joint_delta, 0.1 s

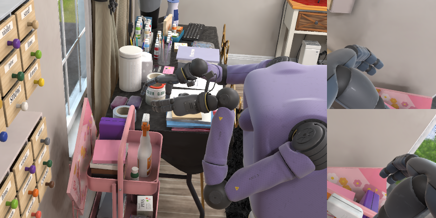R joints 61 45 -45 127 27 -84 66, 556 -196 1030, 39 17 -91, 92 -9 38, 83, tips 17 -11 104, 26 92 107, 7 92 107. L joints 56 4 -30 135 5 -109 106, 500 60 1157, 54 -75 -39, -79 -61 8, 83, tips 17 11 104, 26 -92 107, 7 -92 107. Torso joints 295. Camera 479 1273 1817, 3 -87 -50, -100 -6 5

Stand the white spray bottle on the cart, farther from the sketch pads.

R499496499499506494501500i500500500m500500500
